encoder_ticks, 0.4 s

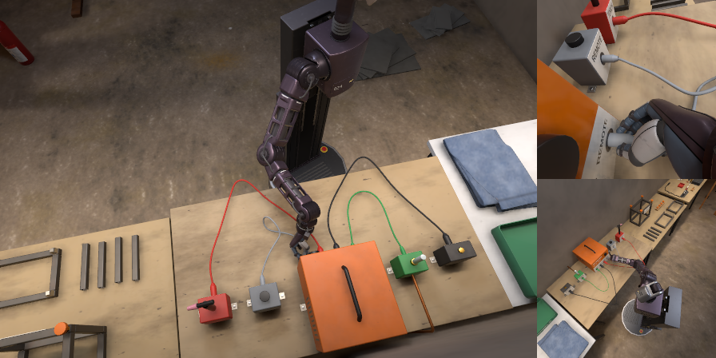R joints 23 44 -16 77 20 -73 151, 545 -451 903, 77 4 -64, -43 -71 -56, 9, tips 8 28 104, 21 49 105, 5 50 106, -8 36 47, -19 35 43. Torso joints 763. Base. Camera 720 -673 2123, -39 20 -90, 52 85 -3
2308,2545,1861,2929,2280,1222,3767,9,8,28,104,21,49,105,5,50,106,-8,36,47,-19,35,43,763,0,0,2048

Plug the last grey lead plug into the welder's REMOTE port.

2303,2548,1863,2936,2281,1222,3768,17,13,23,104,20,56,105,5,57,105,-8,34,52,-17,33,49,763,0,0,2048
